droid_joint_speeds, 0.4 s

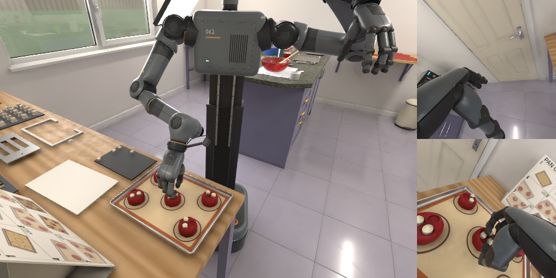R joints 24 32 -52 97 2 -73 76, 574 -116 37, 2 1 -100, 97 -26 1, 9, tips 17 28 107, 25 62 105, 6 44 74, -13 40 66. L joints 1 80 33 137 77 -99 53, 438 358 446, 0 -2 -100, -97 -24 0, 96, tips 17 13 122, 29 -106 123, 6 -107 125, -18 -107 121. Torso joints 802. Base. Camera 1081 56 572, -84 -11 -53, -14 99 2

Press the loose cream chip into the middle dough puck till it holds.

[0.01, -0.01, -0.01, -0.03, 0.00, 0.02, 0.00, 0.89, 0.000, 0.000, 0.000, -0.002, 0.005, 0.006, 0.000, 0.000, 0.000, 0.000, 0.000, 0.000, 0.01, 0.01, -0.01, -0.01, 0.00, 0.01, 0.00, 0.00, 0.000, 0.000, 0.000, 0.000, 0.000, 0.000, 0.000, 0.000, 0.000, 0.000, 0.000, 0.000, -0.001, 0.000, 0.000, 0.000]
